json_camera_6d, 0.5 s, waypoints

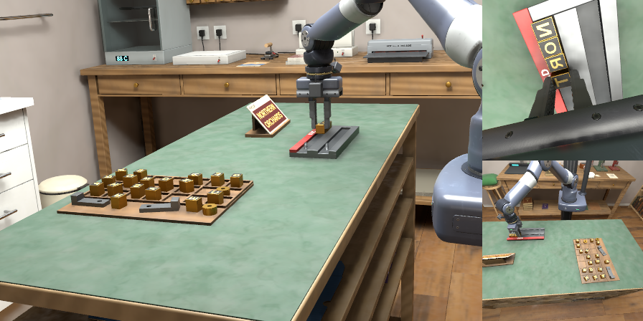R 208 -96 1583, 7 96 26, 93 4 -38, 23. Base. Camera 1243, -6 -96 -26
{"arm": {"position": [0.208, -0.096, 1.583], "rotation": [0.372, -0.267, 0.889, 0.926, 0.038, -0.376], "gripper": 0.023}, "base": [0.000, 0.000, 0.000]}

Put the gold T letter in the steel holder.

{"arm": {"position": [0.209, -0.090, 1.587], "rotation": [0.372, -0.268, 0.889, 0.926, 0.039, -0.375], "gripper": 0.000}, "base": [0.000, 0.000, 0.000]}
